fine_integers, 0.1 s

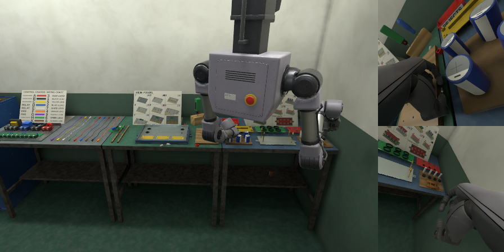R 460 -310 1007, 0 0 -100, 100 -1 0, 6, tips 15 32 108, 22 62 110, 5 43 75, -11 40 66, -27 37 60. L 464 348 781, -8 20 -98, -73 -68 -8, 10, tips 15 -29 108, 22 -64 109, 5 -44 75, -11 -40 66, -27 -37 59. Base. Camera -968 -353 1599, 76 51 -40, 55 -83 -1
46009,-30985,100672,22265,22125,26,595,1543,3159,10816,2222,6177,10954,500,4330,7455,-1132,4025,6579,-2701,3745,5960,46362,34846,78133,-27362,11855,2259,1022,1504,-2871,10836,2246,-6431,10946,500,-4354,7451,-1129,-3992,6610,-2696,-3718,5925,0,0,0

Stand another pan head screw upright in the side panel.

46030,-30989,100682,22266,22127,31,602,1553,3134,10815,2265,6179,10952,500,4332,7421,-1138,4024,6589,-2704,3744,5968,46319,34916,77658,-27357,11871,2230,1020,1508,-2852,10839,2236,-6419,10942,500,-4337,7403,-1151,-4029,6652,-2658,-3751,5856,4,22,2
